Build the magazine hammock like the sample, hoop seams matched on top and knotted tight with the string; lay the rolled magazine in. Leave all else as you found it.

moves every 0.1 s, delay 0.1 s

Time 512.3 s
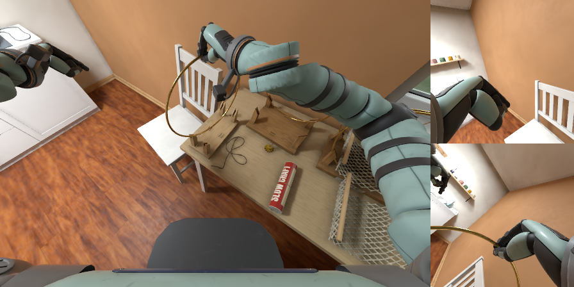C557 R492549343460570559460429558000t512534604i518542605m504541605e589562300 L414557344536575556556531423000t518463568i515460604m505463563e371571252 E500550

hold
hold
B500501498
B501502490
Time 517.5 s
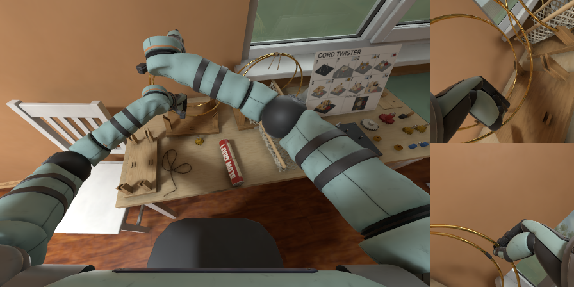C557 R471566378503580559501441580000t513534604i518542605m503541603e537561303 L467621372505598517471518406000t518463568i515460604m505463563e409589287 E500550

L505529526
L502535509
L500525492
L501512478
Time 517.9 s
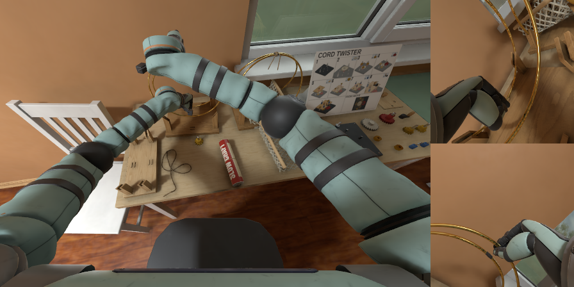C557 R471566377503581559501441581000t513534604i518542605m503541603e536561303 L470634384505598517471518406000t518463568i515460604m505463563e421589292 E500550

L502503472
L502500472
L503499473
L503498477
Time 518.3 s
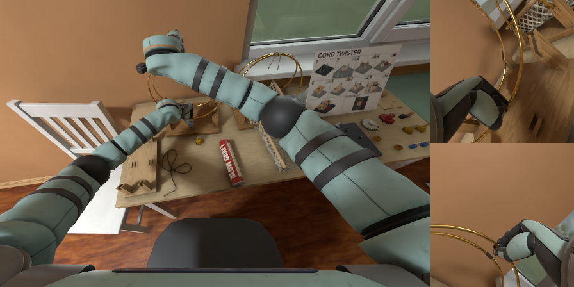C557 R471566378503581559501441581000t513534604i518542605m503541603e537561303 L471638374505598518471519406000t518463568i515460604m505463563e416596285 E500550

L502498486500500500500
hold
Li500497501
hold
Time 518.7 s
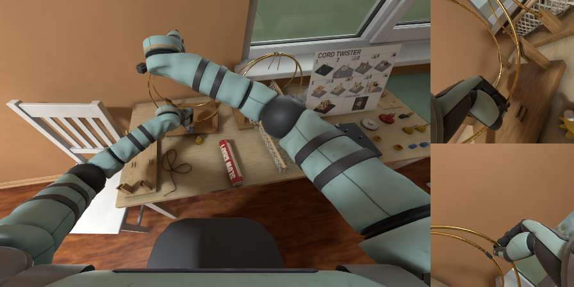C557 R471566378503581559501441581000t513534604i518542605m503541603e537561303 L471638368505598518471519406000t518463568i515460604m505463563e413598282 E500550

hold
Li499497501
R502497498 Li500502500
hold
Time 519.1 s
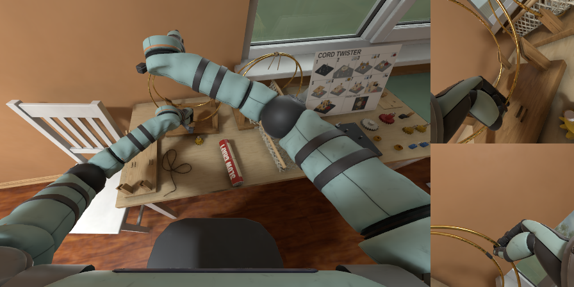C557 R471566378503581559501441581000t513534604i518542605m503541603e537561303 L471638368505598518471519406000t518463568i514457605m505463563e413598282 E500550

hold
hold
R501497498500497500500
R501498498500495500500
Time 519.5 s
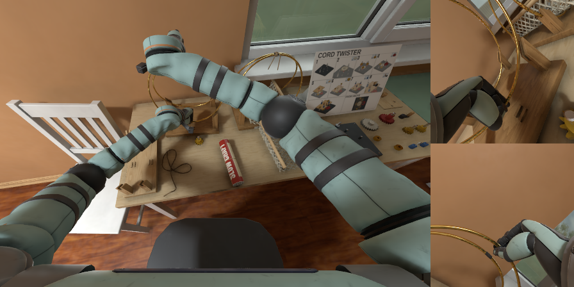C557 R471566378503581559501441581000t513534604i518542605m503541603e537561303 L471638368505598518471519406000t518463568i514459605m505463563e413598282 E500550

R502501498 L501500499i500501500
R502504498e503500501 L501502499
R501505497e502500500 L501503499
R501504497i499493498m500498500 L501503498
